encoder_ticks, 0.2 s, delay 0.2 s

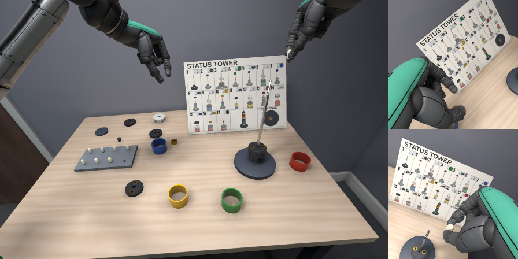R joints 102 16 -54 65 71 -83 31, 642 1 1138, -8 27 -96, 95 32 1, 0, tips 15 36 125, 16 58 126, 6 45 65, -10 42 57, -22 41 52. L joints 81 66 -39 103 81 -85 37, 543 283 1099, 1 -29 -96, -100 0 -1, 13, tips 15 -27 125, 15 -66 126, 6 -43 75, -10 -41 66, -21 -39 59. Torso joints 202. Base. Head 22 28. Camera 162 35 1263, 72 33 -61, 37 -93 -7
3212,2225,1432,2783,2853,1101,2403,0,15,36,125,16,58,126,6,45,65,-10,42,57,-22,41,52,2974,2795,1606,3222,2973,1081,2473,13,15,-27,125,15,-66,126,6,-43,75,-10,-41,66,-21,-39,59,202,0,0,2048,2301,2369

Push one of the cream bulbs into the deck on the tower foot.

3084,2290,1414,2891,2813,1178,2417,0,17,45,122,17,50,123,6,45,65,-11,42,57,-21,41,53,2974,2796,1606,3223,2973,1080,2473,12,15,-27,125,15,-66,126,6,-44,75,-10,-41,67,-21,-39,59,202,0,0,2048,2300,2369
